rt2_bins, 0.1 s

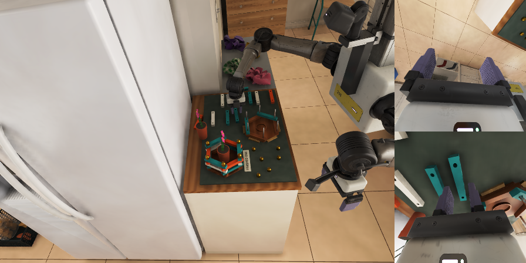R 545 -253 61, 0 0 -100, -99 14 0, 33. L 429 475 347, 0 0 -100, 0 -100 0, 94. Base. Camera 778 807 1036, 1 -70 -71, -98 15 -15

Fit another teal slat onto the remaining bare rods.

0 128 128 123 128 128 128 166 128 128 128 128 128 128 0 128 128 128
